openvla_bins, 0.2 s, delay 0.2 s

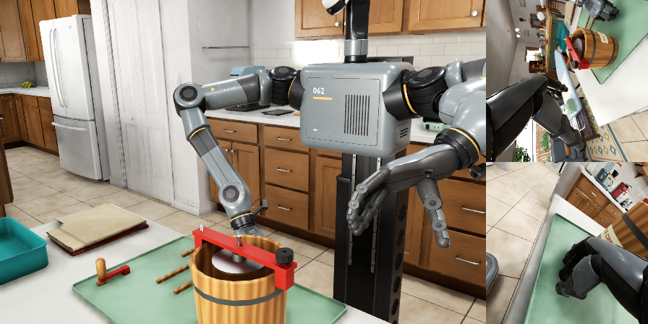R 49 294 1016, 3 96 27, 49 22 -85, 42, tips 17 18 123, 26 76 125, 6 78 124, -13 40 66. L 224 100 585, -32 86 -41, 88 10 -47, 96, tips 17 13 122, 29 -106 123, 6 -107 125, -18 -107 121. Camera 576, -3 -96 -26

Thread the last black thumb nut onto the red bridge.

128 128 128 128 128 128 95 128 132 128 127 124 128 128 124 128 128 128 128 128 128 128 128 128 128 255 128 128 128 128 128 128 128 128 128 128 128 128
